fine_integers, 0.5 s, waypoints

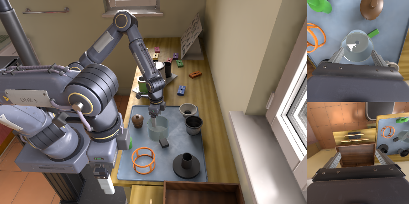R 390 -420 478, 0 0 -100, 0 100 0, 110. L 451 89 123, 0 0 -100, 23 97 0, 86. Base. Camera 519 -694 909, -8 76 -65, 100 6 -5
38956,-42016,47794,-8,-31402,-34,11000,45072,8911,12324,-3603,-31192,-64,8646,0,0,0

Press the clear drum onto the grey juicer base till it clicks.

38950,-41981,47807,-9,-31405,-16,11000,45127,8825,12085,-3702,-31151,-92,8646,-12,16,-1
